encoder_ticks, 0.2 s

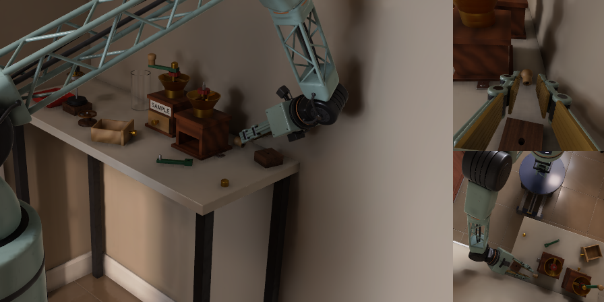R joints 7 63 85 73 60 37, 958 167 57, 14 82 -56, 98 -17 0, 32. Torso joints 222. Camera -375 -959 778, 67 62 -41, 69 -72 5
2128,2768,3015,2875,2732,2472,32,222

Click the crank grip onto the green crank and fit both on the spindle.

2121,2775,3011,2883,2726,2470,32,222
